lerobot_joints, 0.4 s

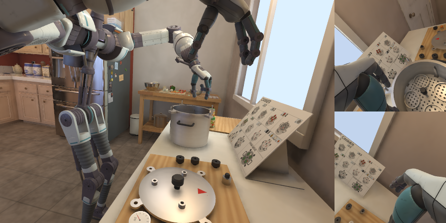R joints 67 64 -34 102 68 -85 20, 688 -436 1266, -1 0 -100, 99 12 -1, 119, tips 21 -14 152, 34 129 154, 9 130 155. L joints 121 35 -124 113 62 -39 60, 656 17 1104, 4 2 -100, -82 57 -2, 36, tips 21 -19 153, 21 -96 155, 9 -55 92. Torso joints 560. Base. Camera 646 -895 1213, -18 96 -24, 98 20 8
{"right_j1.pos": 67.4, "right_j2.pos": 63.7, "right_j3.pos": -33.9, "right_j4.pos": 102.2, "right_j5.pos": 68.2, "right_j6.pos": -85.1, "right_j7.pos": 20.0, "right_grip.pos": 100, "right_thumb_x.pos": 21.4, "right_thumb_y.pos": -13.7, "right_thumb_z.pos": 151.9, "right_index_x.pos": 34.0, "right_index_y.pos": 129.4, "right_index_z.pos": 153.7, "right_middle_x.pos": 8.9, "right_middle_y.pos": 130.3, "right_middle_z.pos": 154.5, "left_j1.pos": 121.0, "left_j2.pos": 34.9, "left_j3.pos": -124.1, "left_j4.pos": 113.0, "left_j5.pos": 62.1, "left_j6.pos": -39.1, "left_j7.pos": 59.7, "left_grip.pos": 30, "left_thumb_x.pos": 21.0, "left_thumb_y.pos": -19.1, "left_thumb_z.pos": 153.5, "left_index_x.pos": 21.4, "left_index_y.pos": -96.3, "left_index_z.pos": 154.9, "left_middle_x.pos": 8.9, "left_middle_y.pos": -54.7, "left_middle_z.pos": 92.5, "t1.pos": 560.5, "forward.pos": 0.0, "left.pos": 0.0, "turn_left.pos": 0.0}

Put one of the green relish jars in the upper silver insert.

{"right_j1.pos": 67.5, "right_j2.pos": 63.6, "right_j3.pos": -34.0, "right_j4.pos": 102.0, "right_j5.pos": 68.1, "right_j6.pos": -85.2, "right_j7.pos": 20.0, "right_grip.pos": 100, "right_thumb_x.pos": 21.2, "right_thumb_y.pos": -13.5, "right_thumb_z.pos": 151.9, "right_index_x.pos": 34.0, "right_index_y.pos": 129.4, "right_index_z.pos": 153.7, "right_middle_x.pos": 8.3, "right_middle_y.pos": 130.3, "right_middle_z.pos": 154.5, "left_j1.pos": 117.1, "left_j2.pos": 42.4, "left_j3.pos": -123.5, "left_j4.pos": 106.1, "left_j5.pos": 75.3, "left_j6.pos": -32.0, "left_j7.pos": 28.8, "left_grip.pos": 30, "left_thumb_x.pos": 20.9, "left_thumb_y.pos": -18.8, "left_thumb_z.pos": 153.5, "left_index_x.pos": 21.3, "left_index_y.pos": -96.6, "left_index_z.pos": 154.9, "left_middle_x.pos": 8.9, "left_middle_y.pos": -54.6, "left_middle_z.pos": 92.1, "t1.pos": 560.9, "forward.pos": -0.1, "left.pos": -0.1, "turn_left.pos": 0.0}
